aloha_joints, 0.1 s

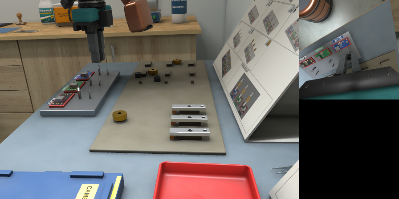R joints -7 8 96 0 76 35, 731 88 63, 0 1 -100, 47 89 0, 15. Camera 769 -625 230, 11 92 -38, 99 -14 -5
[-0.129, 0.145, 1.677, 0.005, 1.318, 0.611, 0.13]

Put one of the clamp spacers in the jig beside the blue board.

[-0.128, 0.144, 1.685, 0.004, 1.312, 0.616, 0.10]
